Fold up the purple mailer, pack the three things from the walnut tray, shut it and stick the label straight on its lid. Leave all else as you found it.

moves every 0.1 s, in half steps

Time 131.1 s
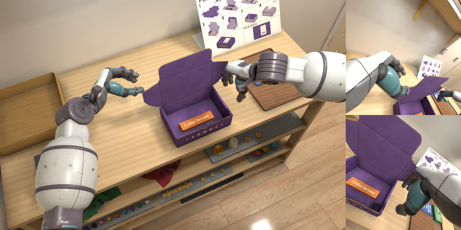C557 R548717415500600500459500591064t521516654i530600655m506600655e672676373 L460686403580550533539498408040t521472653i530412655m506412655e438669247

R608512560t500499500i500501500m500501500e597476480
R603516569t500496500i500504500m500504500e584476480
R598520576t500498500i500501500m500501500e573476482
R594524578t500495500i500504500m500504500e563478482
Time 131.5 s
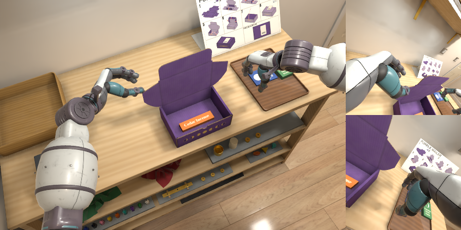C557 R572721430500600500458500591070t521513654i530603655m506603655e690671369 L461687403580550533539498408040t521472653i530412655m506412655e438669247

R592520581t500498500i500501500m500501500e556478482
R592522581t500495500i500505500m500505500e548480483
R592524581t500498500i500502500m500502500e544482485 L500502500
R591524582t500495500i500505500m500505500e537482487
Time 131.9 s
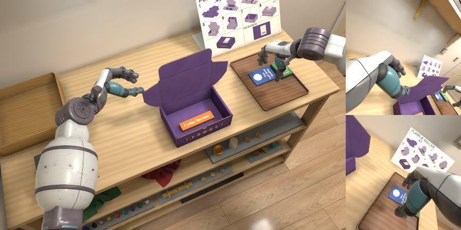C557 R591726447501600499458501591077t521509654i530607655m506607655e700667366 L460687403580550533539498408040t521472653i530412655m506412655e438669247

R592522584t500498500i500502500m500502500e531482488
R591522582t500495500i500505500m500505500e524484491
R587522574t500493500i500507500m500507500
R555516546502500501500t500490500i500510500m500510500
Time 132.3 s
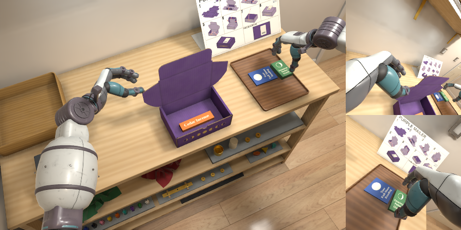C557 R610731462500600499458501591090t521503654i530614655m506613655e705663364 L460687403580550533539498408040t521472653i530412655m506412655e438669248

R521504518t500490500i500510500m500510500
hold
hold
hold
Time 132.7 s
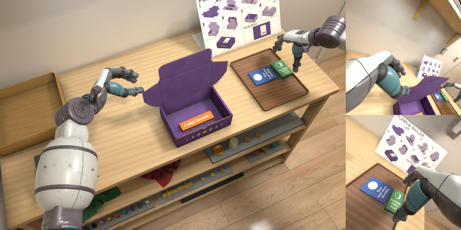C557 R610731463500600500458500591107t521494654i530622655m506621655e706663364 L460687403580550533539498408040t521472653i530412655m506412655e438669248

hold
R498502499
hold
R497500498
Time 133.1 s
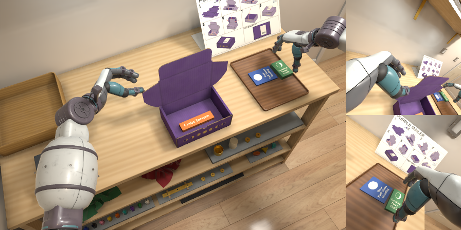C557 R610731463500600500458500591107t521494654i530622655m506621655e706663364 L460687403580550533539498408040t521472653i530412655m506412655e438669248

hold
hold
hold
R498532499t500499500m500501500
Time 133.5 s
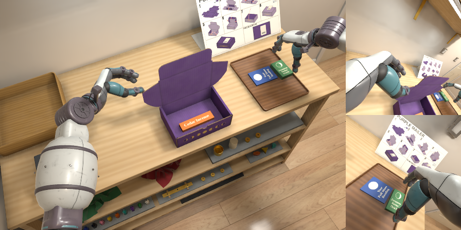C557 R610731463500600500458500591107t521494654i530622655m506621655e706663364 L460687403580550533539498408040t521472653i530412655m506412655e438669248

R496562499
R497564498
R497538500
R502526501
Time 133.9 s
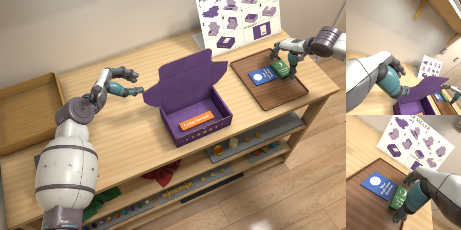C557 R610741463500600500458500591108t521493654i530622655m506622655e704668363 L460687404580550533539498408040t521472653i530412655m506412655e438669248

R501526498
R500514500
hold
hold
Rt500501500i500498500m500497500
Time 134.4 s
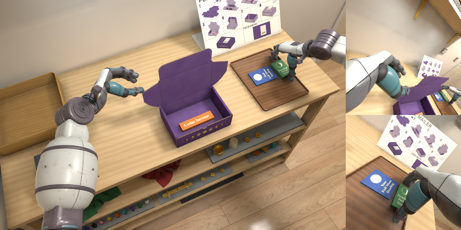C557 R610744463500600500458500591108t521493654i530622655m506622655e703669362 L460687403580550533539498408040t521472653i530412655m506412655e438669248

Rt500505500i500494500m500493500
Rt500508500i500491500m500490500
Rt500509500i500490500m500489500
R500502500t500509500i500490500m500489500
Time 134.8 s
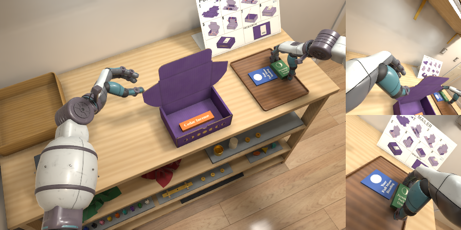C557 R610744463500600500458500591091t521501654i530613655m506613655e703669362 L460687403580550533539498408040t521472653i530412655m506412655e438669248

Rt500508500i500490500m500489500
Rt500508500i500490500m500495500
Rt500502500i500501500m500500499
Rt500509500i500498500m500499499
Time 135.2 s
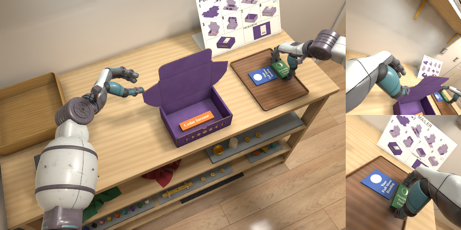C557 R610745463500600500458500591083t521504654i530607655m506607654e703669362 L460687403580550533539498408040t521472653i530412655m506412655e438669248

Rt501514500i500495500m500497499
R500496500i500493500
R500488500t500515500i500490500m500492500
R500472500e506482505
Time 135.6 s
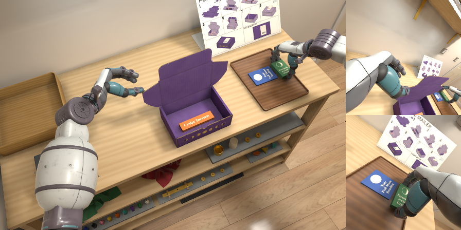C557 R610743463500600500458500591081t522506654i530607655m506608654e703669362 L460687404580550533539498408040t521472653i530412655m506412655e438669248

R500452500
R500438500
R501436498
R500450500
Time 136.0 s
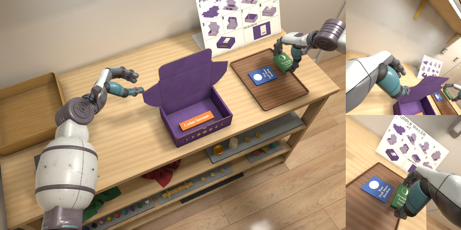C557 R610731463500600500458500591081t522506654i530607655m506607655e705664363 L460687403580550533539498408040t521472653i530412655m506412655e438669248

R500474500
hold
hold
hold
hold
